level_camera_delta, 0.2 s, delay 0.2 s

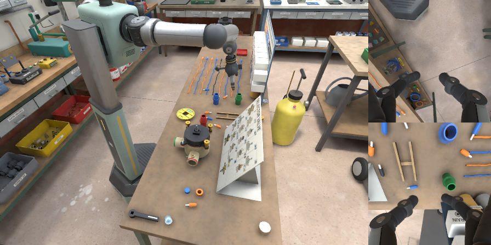R 265 669 1106, 17 98 -3, 17 0 99, 40, tips 0 -29 145, 23 102 129, 0 28 146, -23 103 129. L -334 572 1650, 0 100 1, -73 -1 69, 32, tips 0 26 145, 23 -103 129, 0 -24 147, -23 -100 131. Base. Camera 857, -3 65 76, 100 5 0

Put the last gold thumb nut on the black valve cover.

R503512479500500500501t500500500i500499501m500500500r500500500 L499500499500500500501t500500500i500500500m500500500r500497497 B500500500
